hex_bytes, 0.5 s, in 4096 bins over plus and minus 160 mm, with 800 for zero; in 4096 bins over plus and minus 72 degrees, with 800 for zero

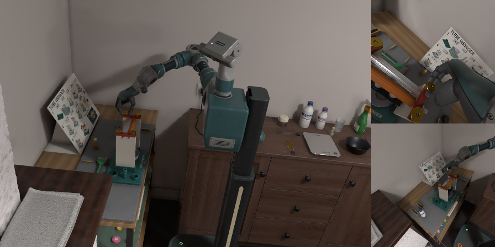R -199 934 1583, 1 100 1, -100 1 -8, 19, tips 15 29 124, 24 63 125, 7 64 125, -10 42 56, -22 42 51. Base. Camera 1194, 5 52 85, 99 -10 0

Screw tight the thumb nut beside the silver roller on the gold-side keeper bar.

81080B8047FC800E61F52800800800800800800800800800800800800800800800800800800
